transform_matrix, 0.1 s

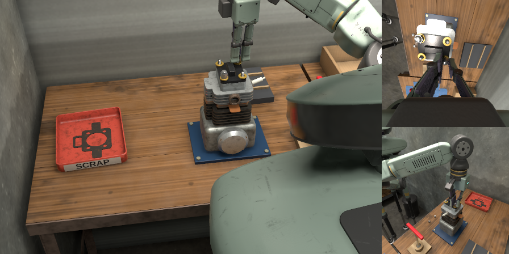R 743 -51 248, 0 0 -100, 100 -2 0, 13. Base. Camera -133 288 846, 73 -19 -66, -26 -97 -2
matrix: 0.020 1.000 0.004 0.743 1.000 -0.020 0.005 -0.051 0.005 0.003 -1.000 0.248; gripper: 0.013
base: 0.000 0.000 0.000

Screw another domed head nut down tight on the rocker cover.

matrix: 0.390 0.921 0.000 0.742 0.921 -0.390 0.000 -0.052 0.000 0.000 -1.000 0.247; gripper: 0.008
